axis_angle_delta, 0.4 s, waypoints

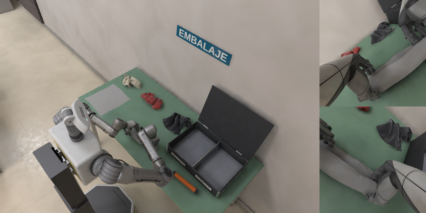R 521 -46 34, -45 -1 -89, 89 2 -45, 33, tips 14 24 134, 25 72 136, 7 74 136, -12 64 132. L 512 146 32, 5 0 -100, -100 -2 -5, 55, tips 13 -15 134, 25 -87 136, 7 -87 136, -11 -87 132. Base. Camera -128 -791 1603, 47 47 -75, 73 -69 2

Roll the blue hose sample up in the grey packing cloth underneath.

right position: 0.4 0.0 0.1; rotation: -0.01 1.00 0.00 9.3; gripper: 1.8; thumb: 0.2 2.5 -0.7; index: -0.2 -1.5 -0.5; middle: 0.0 -1.1 -0.4; ring: 0.0 0.0 0.0
left position: 0.2 0.0 -0.3; rotation: 0.02 -1.00 0.00 8.6; gripper: 5.5; thumb: 0.0 -0.1 0.0; index: 0.0 0.1 0.0; ring: 0.0 0.1 0.0
base: 0.0 0.0 0.0
